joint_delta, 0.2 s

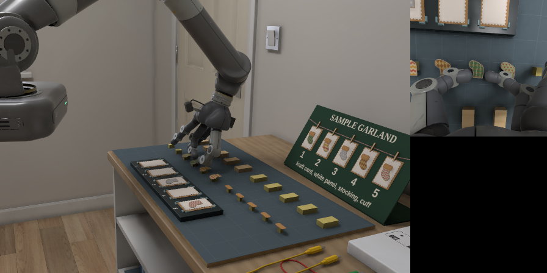R joints -39 54 -21 92 4 72 -120, 502 218 25, -37 -8 -93, -27 96 3, 23, tips 0 -25 158, 30 124 157, 0 22 160, -30 125 157. Torso joints 819. Base. Camera 334 -977 427, 15 95 -26, 99 -15 2

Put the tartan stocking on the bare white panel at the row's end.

R500500500500500500500491t500505500i500500500m500495500r500500500 B500500500
